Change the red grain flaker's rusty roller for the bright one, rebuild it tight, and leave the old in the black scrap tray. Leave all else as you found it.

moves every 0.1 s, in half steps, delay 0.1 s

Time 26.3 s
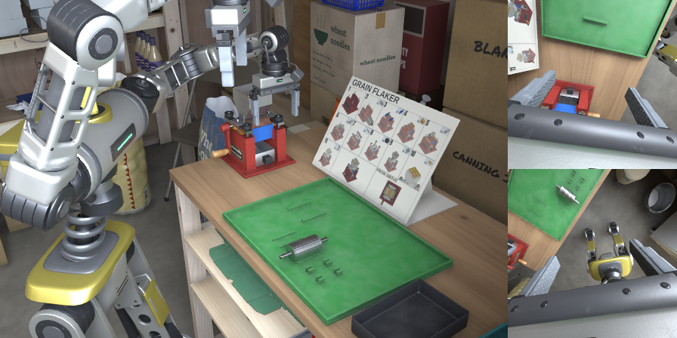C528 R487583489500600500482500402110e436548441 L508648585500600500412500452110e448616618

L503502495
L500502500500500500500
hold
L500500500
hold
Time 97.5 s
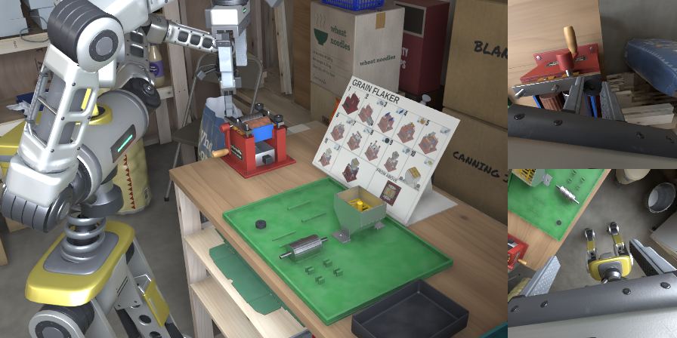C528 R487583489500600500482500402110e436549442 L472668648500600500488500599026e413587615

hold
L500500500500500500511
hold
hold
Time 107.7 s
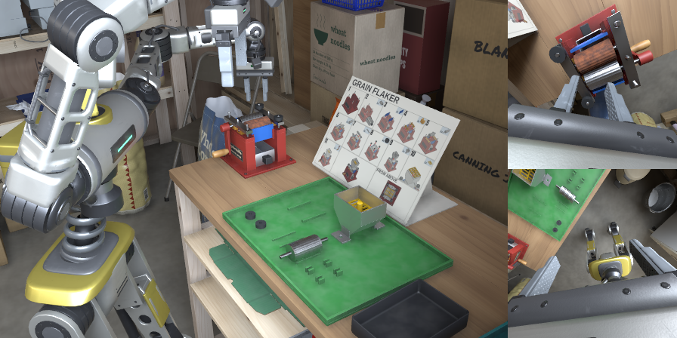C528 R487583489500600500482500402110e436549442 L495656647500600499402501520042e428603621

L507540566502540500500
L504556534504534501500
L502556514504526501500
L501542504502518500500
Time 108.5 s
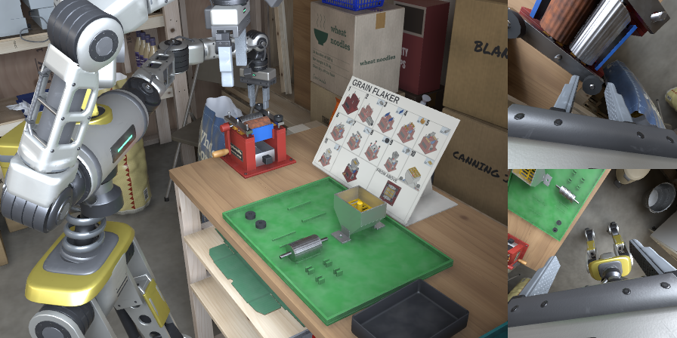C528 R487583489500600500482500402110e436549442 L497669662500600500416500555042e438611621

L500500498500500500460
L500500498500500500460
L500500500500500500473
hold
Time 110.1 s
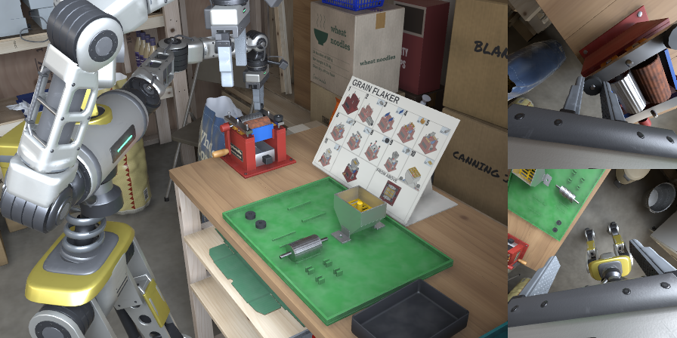C528 R487583489500600500482500402110e436549442 L496669662500600500481500402026e437610621

L502502502500384498500
L502502502500384498500e498506502
L502502502500382500500
L502502502500382498500
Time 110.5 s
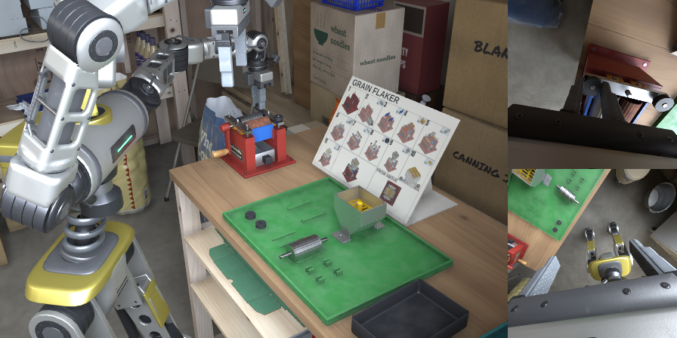C528 R487583489500600500482500402110e436549442 L496669662500600500562500421026e438610621

L502502502500382498500
L502502502500382500500
L502502502500382500500
L500504502500382498500
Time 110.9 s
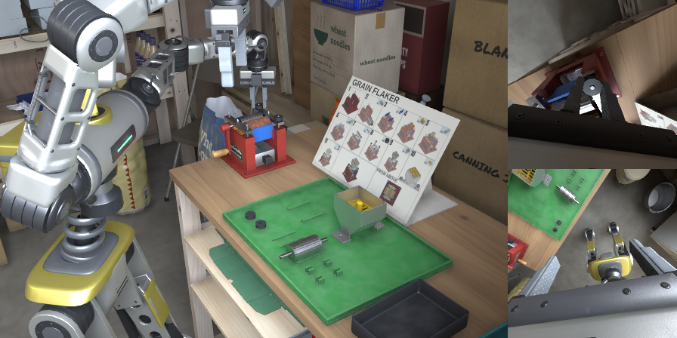C528 R487583489500600500482500402110e436549442 L497669662500600500600500496026e438611621

L500504502500384498500
L500504502500384500500
L500504502500382500500
L500504502500382500500
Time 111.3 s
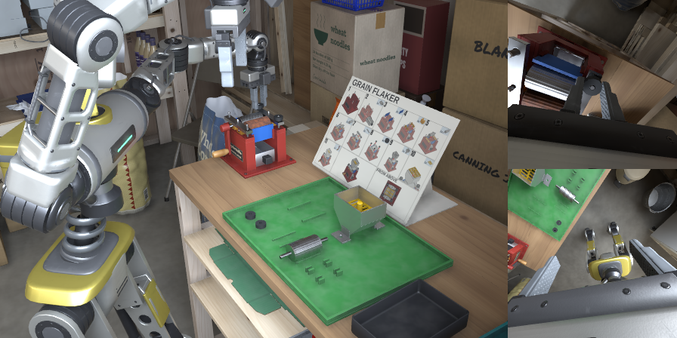C528 R487583489500600500482500402110e436549442 L497669662500600500568500573026e438610621

L500504502500382500500
L500504502500382500500
L500504502500390500500
L500504502500430500500
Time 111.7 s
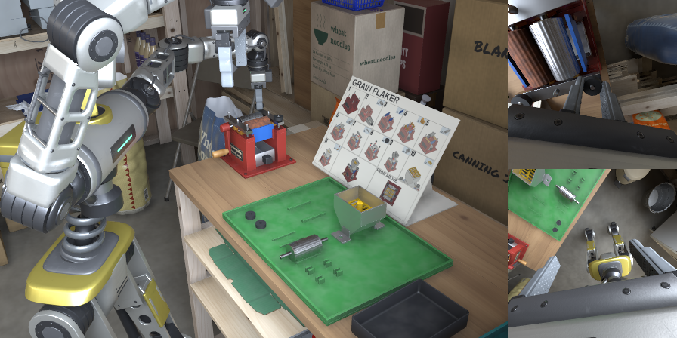C528 R487583489500600500482500402110e436549442 L497669662500600500488500599026e438610621

hold
hold
hold
L500504500500500500511
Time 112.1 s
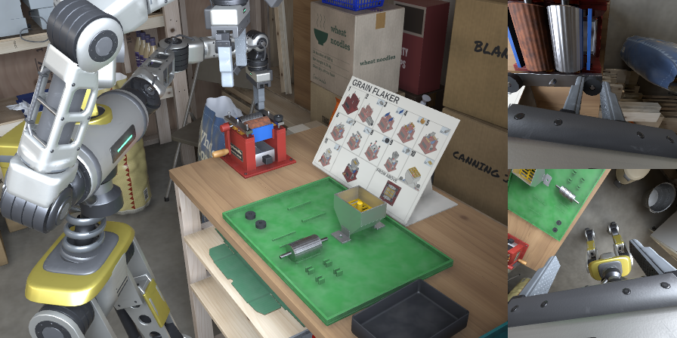C528 R487583489500600500482500402110e436549442 L497669662500600500468500595026e438610621

hold
hold
hold
L500500500500528500500
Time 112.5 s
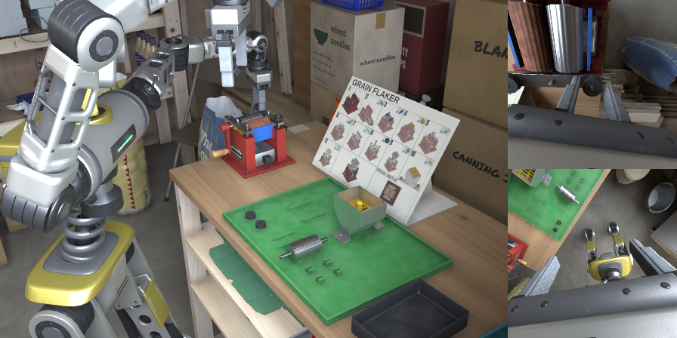C528 R487583489500600500482500402110e437549442 L497669662500600500468500595037e438610621

L500500502500576500500
L500500502500608500500
L500500500500620500500e498508502
L500500498500622500500
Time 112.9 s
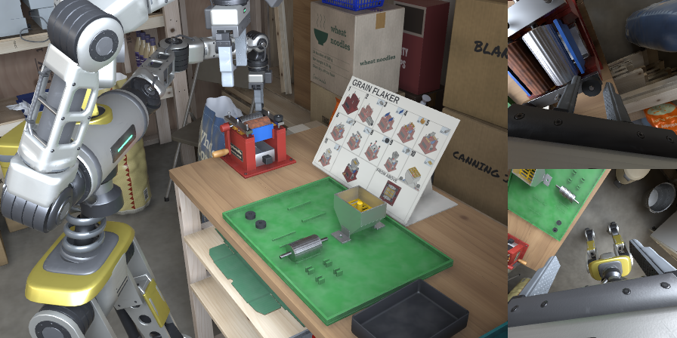C528 R487583489500600500482500402110e437549442 L497669662500600500525500597037e438610621

L502500498500622500500
L498502500500622502500
L500500500500622500500
L500500500500622500500
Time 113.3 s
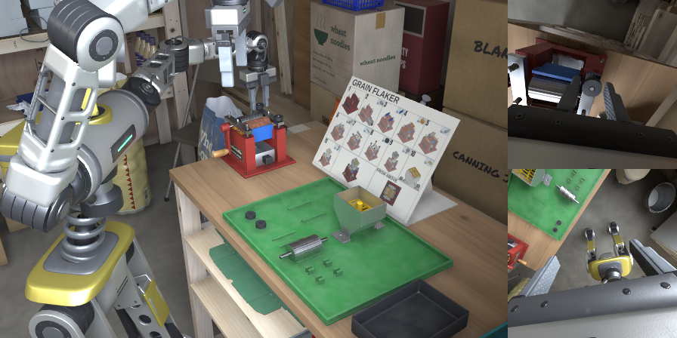C528 R487583489500600500482500402110e436549442 L497669662500600500591500541037e438611621

L500500500502622500500
L500500500502622500500
L500500500500622500500
L500500502500620500500
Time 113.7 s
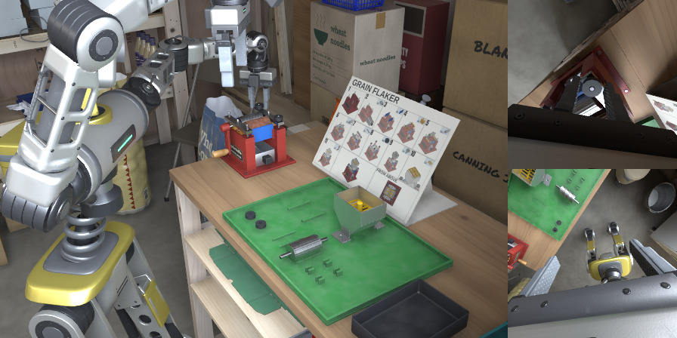C528 R487583489500600500482500402110e436549442 L497669662500600500589500454037e437610621

L500500502500620500500
L500500500500622500500
L500500500500622500500
L500500500500622500500
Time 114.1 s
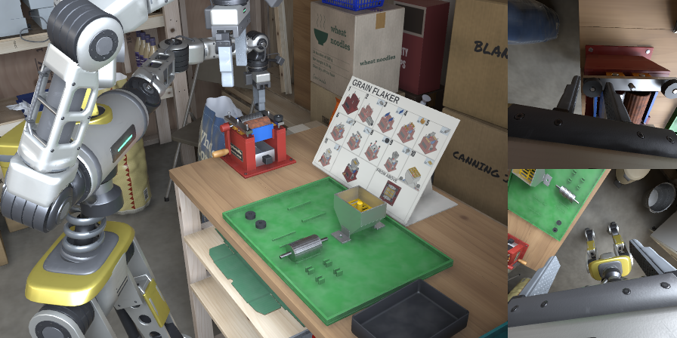C528 R487583489500600500482500402110e436549442 L497669662500600500520500402037e438611621

L500500500500622500500
L500500500500622500500
L500500500500622500500
L500500500500622500500
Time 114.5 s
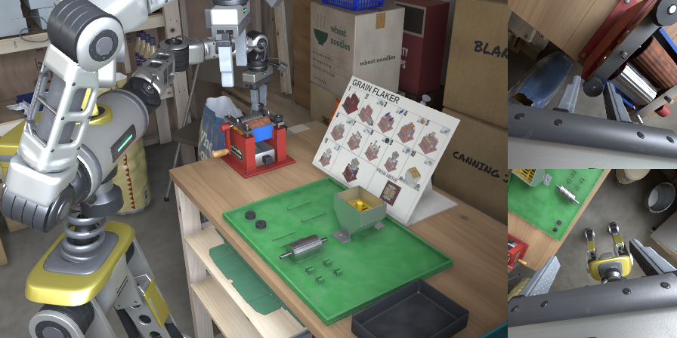C528 R487583489500600500482500402110e436549442 L497669662500600500436500423037e438611621

L500500500500622500500
L500500500500622500500
L500500500500622500500e496506501
L500500500500620500500
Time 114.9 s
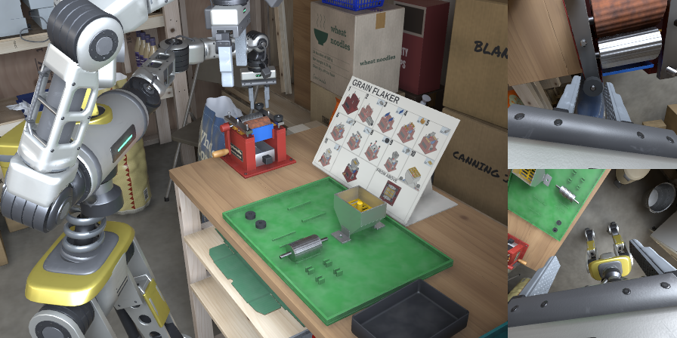C528 R487583489500600500482500402110e436549442 L497669662500600500400500503037e438610621

L502500498500620500500
L500502500502596500500
L500500500500548500500
hold
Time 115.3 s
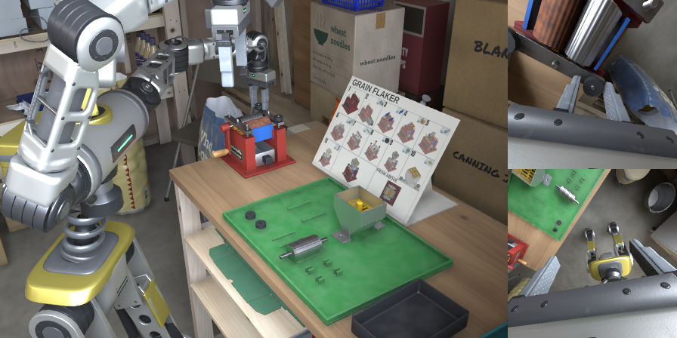C528 R487583489500600500482500402110e436549442 L497669662500600500429500570037e438611621

L500500500500500500500
hold
hold
L500500500500500500463
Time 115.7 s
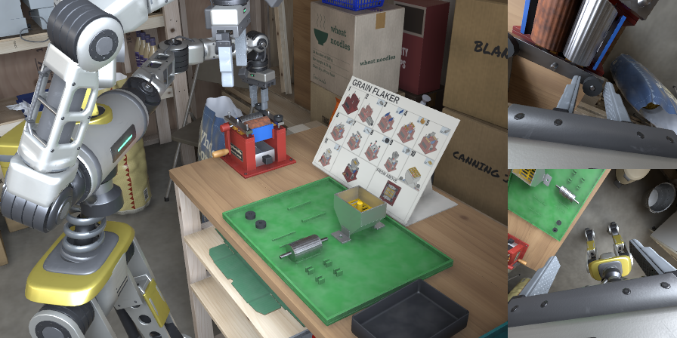C528 R487583489500600500482500402110e436549442 L497669662500600500430500571037e438611621

hold
hold
hold
L500500500500474500500
L500500500500426500500
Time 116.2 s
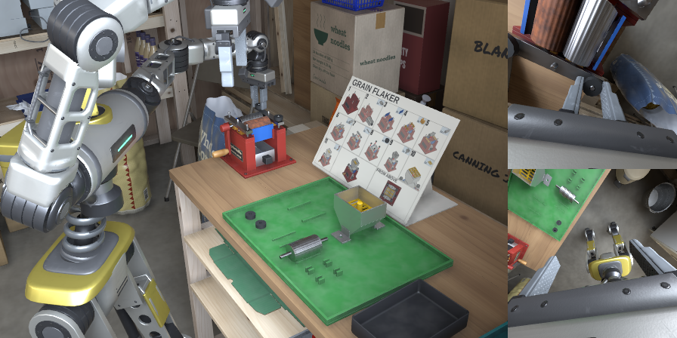C528 R487583489500600500482500402110e436549442 L497669662500600500430500571028e438611621

L500500500500390500500
L500500500500380500500
L500500500500378500500
L500500500500378500500
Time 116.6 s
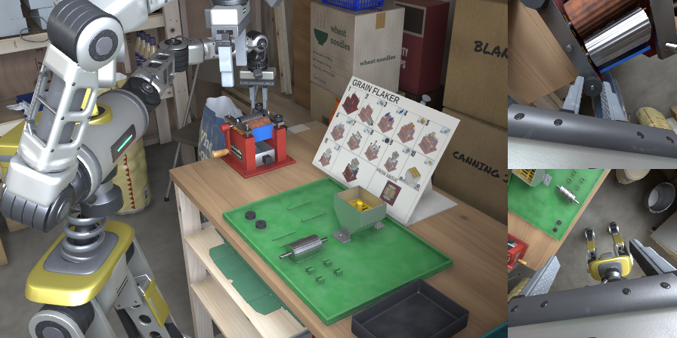C528 R487583489500600500482500402110e436549442 L497669662500600500401500511028e438611621

L502500500500378498500
L502500500500378498500
L502500500500378500500
L502500500500378498500
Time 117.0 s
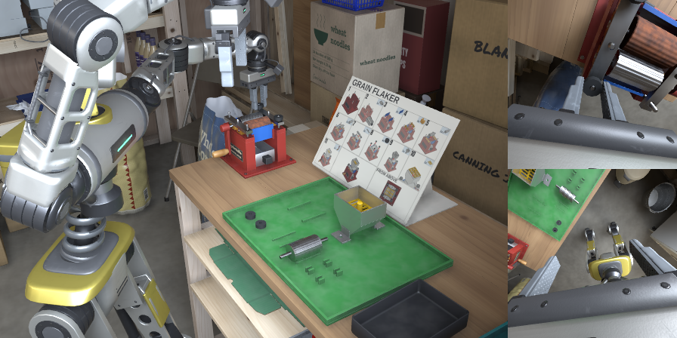C528 R487583489500600500482500402110e436549442 L496669662500600500430500429028e438610621

L502500500500378498500
L502500502500378498500
L502500502500378500500e500506500
L502500502500378500500
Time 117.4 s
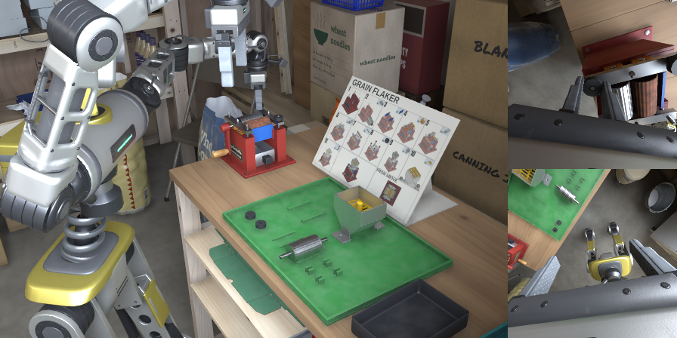C528 R487583489500600500482500402110e436549442 L496669662500600500512500401028e438610621

L502500502500378498500
L502500502502380498500
L502500502500380500500
L502500502500378500500
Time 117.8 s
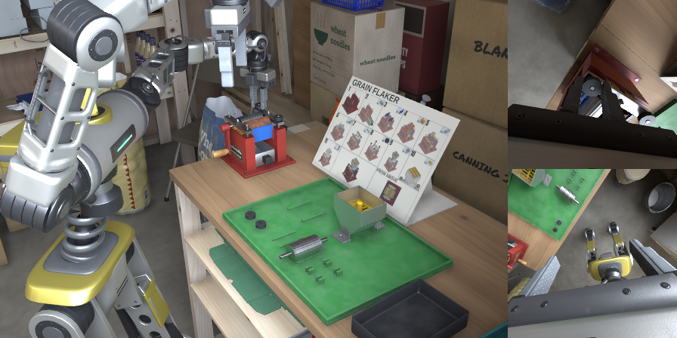C528 R487583489500600500482500402110e436548442 L496669662500600500585500447028e437610621

L502500502502378500500
L500500502502378500500
L500500502500378500500
L500500502500378500500
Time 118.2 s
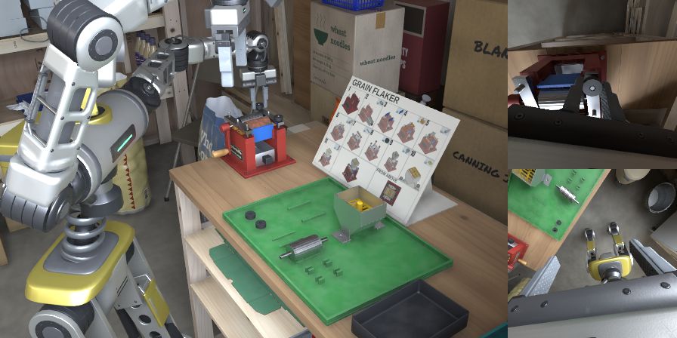C528 R487583489500600500482500402110e436548442 L497669662500600500595500533028e438610621

L500500502500378500500
L500500502500378500500e498506500
L500500502500378500500
L500500502500378500500
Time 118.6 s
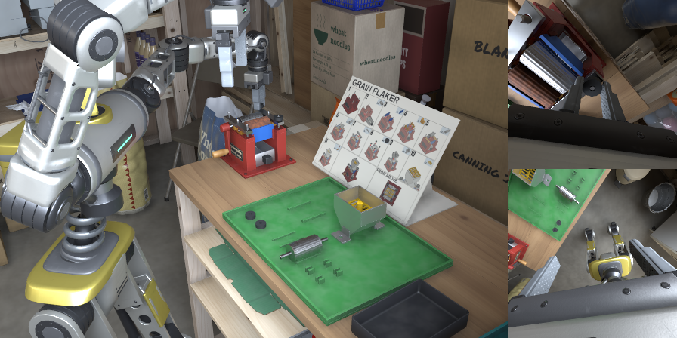C528 R487583489500600500482500402110e436549442 L497669662500600500533500594027e438610621

L500500502500404500500
L500500500500452500500
hold
hold
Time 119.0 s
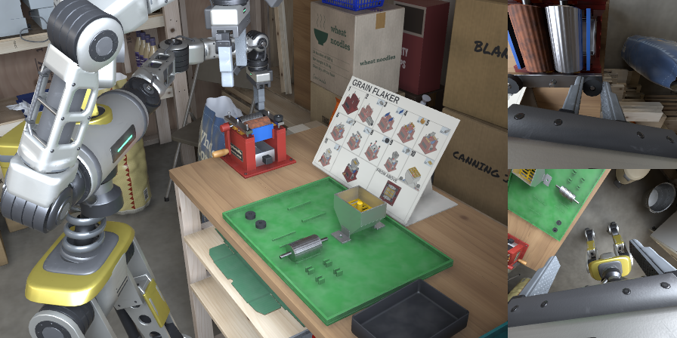C528 R487583489500600500482500402110e436549442 L497669662500600500469500595027e438611621

hold
L500500500500500500510
hold
hold
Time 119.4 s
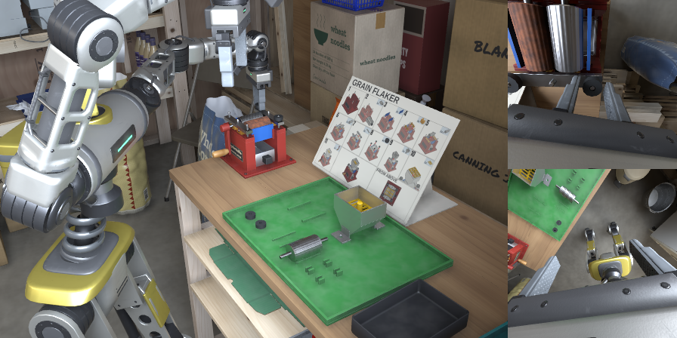C528 R487583489500600500482500402110e437549442 L497669662500600500468500595037e438611621

hold
L500500500500528500500
L500500500500574500500
L500500500500608500500
L500500500500620500500
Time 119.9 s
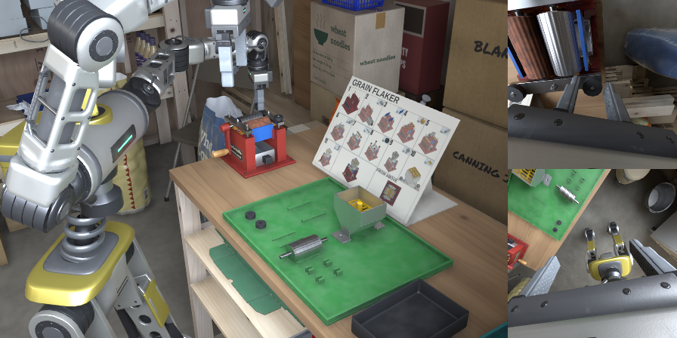C528 R487583489500600500482500402110e436549442 L497669662500600500493500600037e438611621

L500500500502622500500
L500500500502622500500
L498500500500622500500
L500500502500622500500
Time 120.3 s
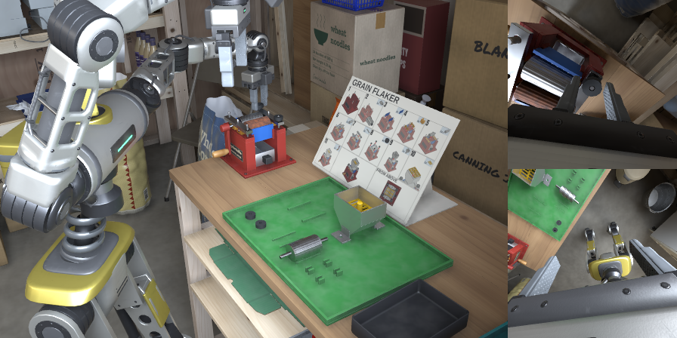C528 R487583489500600500482500402110e436549442 L497669662500600501573500569037e438610621

L500500500500622500500
L500500500500622500500
L500498500500622500500
L500500500500622500500
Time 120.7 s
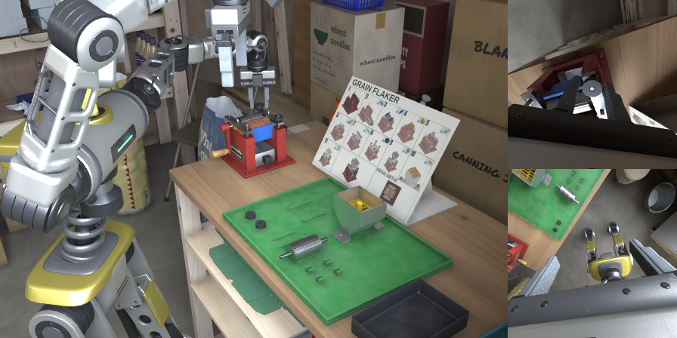C528 R487583489500600500482500402110e436549442 L497669662500600500599500486037e438610621

L500500500502622500500
L500500500502620500500
L500500500500620500500e500508502
L500500500500622500500
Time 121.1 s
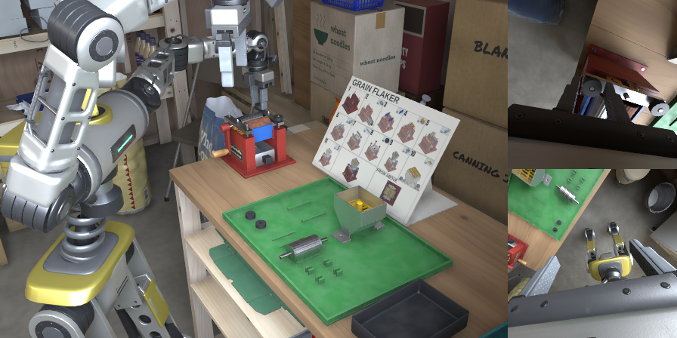C528 R487583489500600500482500402110e436549442 L497669662500600500551500414037e437610621

L502500500500622500500
L500500500500622502500
L500500500500622500500
L500502500500622500500
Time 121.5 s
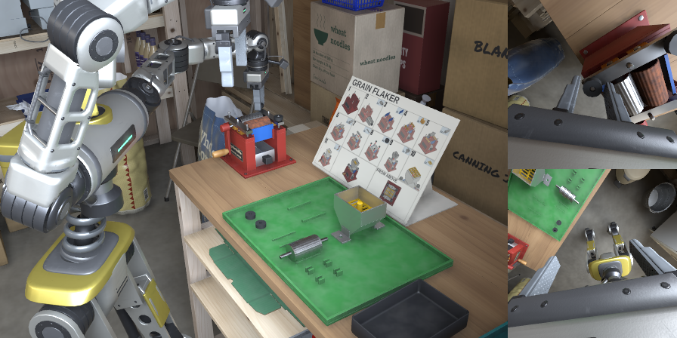C528 R487583489500600500482500402110e436549442 L497669662500600500464500407037e438611621

L500500500500622500500
L500500500500622500500
L500500500500622500500
L500500500500622500500
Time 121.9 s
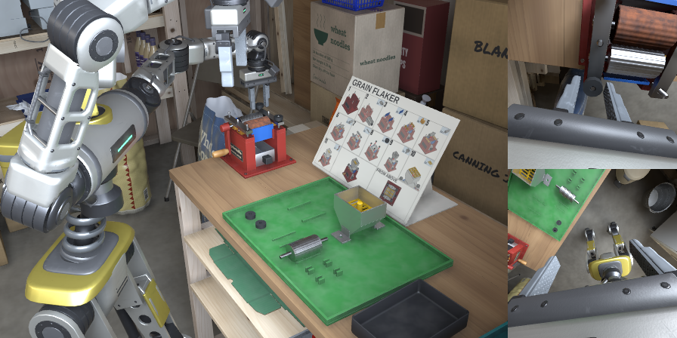C528 R487583489500600500482500402110e436549442 L497669662500600500405500470037e438611621

L500500500500620500500
L500500500500620500500
L500500500502596500500
L500500500500548500500
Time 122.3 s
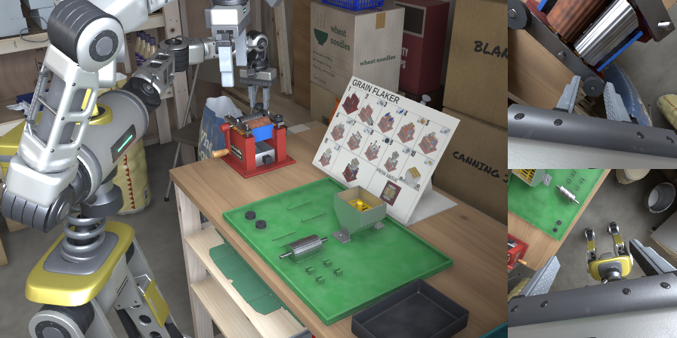C528 R487583489500600500482500402110e436549442 L497669662500600500417500555037e438611621

hold
L500500500500500500500
hold
hold
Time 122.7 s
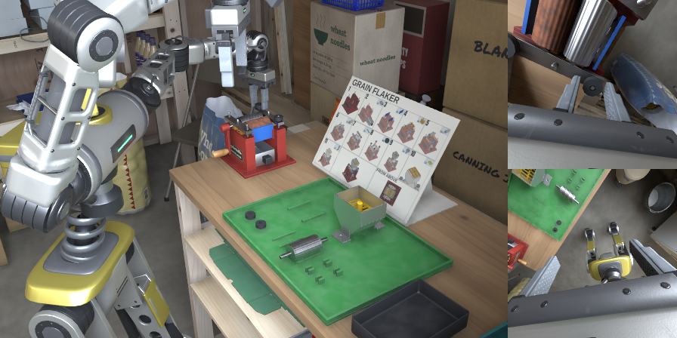C528 R487583489500600500482500402110e436549442 L497669662500600500430500572037e438611621

L500500500500500500462
hold
L500500500
hold
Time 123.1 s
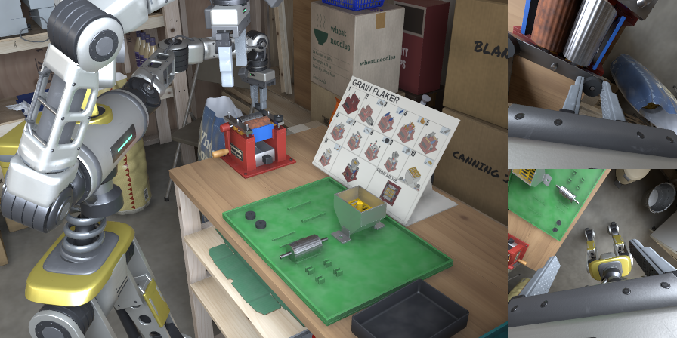C528 R487583489500600500482500402110e436549442 L497669662500600500430500572027e438610621

L500500500500474500500
L500500500500426500500
L500500500500390500500
L500500500500380500500
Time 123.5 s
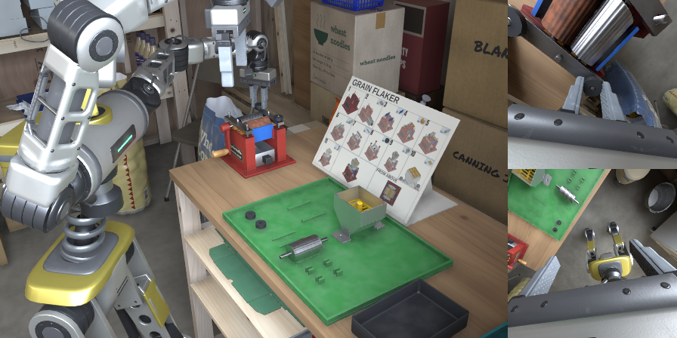C528 R487583489500600500482500402110e436549442 L497669662500600500410500543027e438610621

L500500500500378500500e500506502
L500500500500378500500
L502500500500378498500
L502500500500378498500
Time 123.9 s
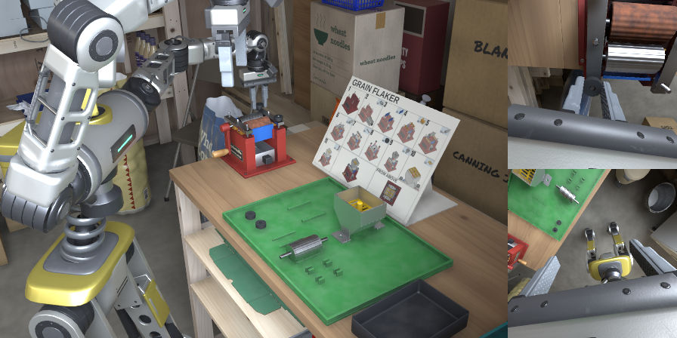C528 R487583489500600500482500402110e436549442 L496669662500600500410500456027e438611621

L502500500500378500500
L502500500500378500500
L502500500500378498500
L502500502500378498500
